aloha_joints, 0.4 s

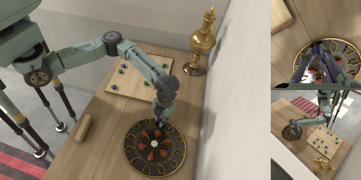R joints -57 94 88 88 -94 -92 75, 775 125 38, 0 0 -100, 96 -29 0, 21. Torso joints 602. Base. Camera 862 -341 794, -28 59 -76, 90 43 0
[-0.998, 1.646, 1.538, 1.545, -1.643, -1.607, 1.316, 0.17, 0.602, 0.000, 0.000, 0.000]

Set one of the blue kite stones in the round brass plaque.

[-0.997, 1.635, 1.546, 1.544, -1.632, -1.599, 1.317, 0.00, 0.602, 0.000, 0.000, 0.000]
